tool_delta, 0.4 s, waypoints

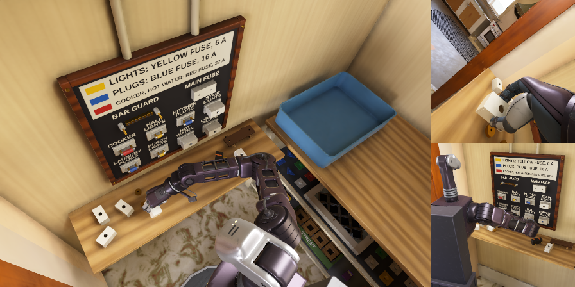R -149 1012 377, -32 95 0, -78 -27 -57, 29, tips 13 14 105, 20 55 105, 7 55 106, -8 35 48, -18 35 43. Base. Camera 1906, 7 83 55, 100 -8 0

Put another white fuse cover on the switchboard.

R471449441465463526485t505540484i498480492m498479490r500501499l500500500 B500500500
